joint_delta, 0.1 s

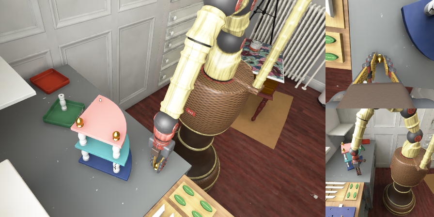R joints -10 28 38 90 1 24 -2, 558 93 789, -1 1 -100, 18 -98 -1, 22. Torso joints 247. Base. Camera 994 368 1628, -59 -41 -70, -67 73 14

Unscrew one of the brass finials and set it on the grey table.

R501505502497500495497478 B500500500
